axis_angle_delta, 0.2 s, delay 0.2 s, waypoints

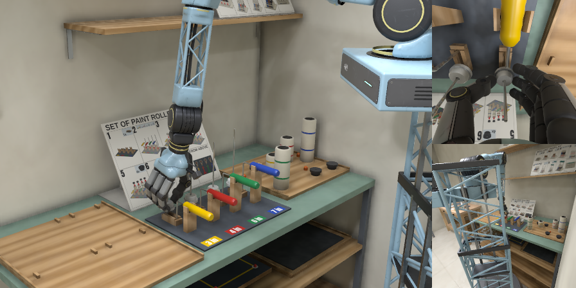R 646 -226 73, 20 -13 -97, 70 71 5, 32, tips 0 -28 176, 30 26 177, 0 27 178, -30 24 177. Base. Camera 507 1262 750, 0 -95 -32, -100 0 1

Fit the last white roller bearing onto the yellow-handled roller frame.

position: 0.0 0.0 0.0; rotation: -0.82 0.56 0.14 0.2; gripper: 1.7; thumb: 0.0 0.1 0.0; index: 0.0 0.0 0.0; middle: 0.0 -0.2 0.0; ring: 0.0 0.0 0.0
base: 0.0 0.0 0.0
